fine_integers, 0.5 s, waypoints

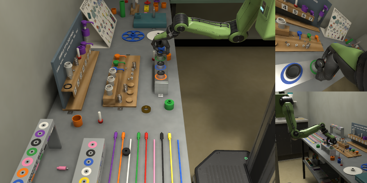R 470 -347 113, -1 0 -100, 77 -64 0, 18, tips 17 23 106, 17 69 108, 6 44 65, -10 42 57. Base. Camera 510 924 857, 5 -78 -62, -100 -5 -3
47006,-34699,11302,-28444,-13313,86,1845,1674,2321,10649,1697,6907,10771,609,4425,6479,-1018,4225,5715,0,0,0

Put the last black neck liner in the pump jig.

46933,-35049,9558,-28436,-13466,-9,1445,1641,2477,10542,1810,6499,10681,611,4434,6480,-1013,4147,5764,1,0,-1
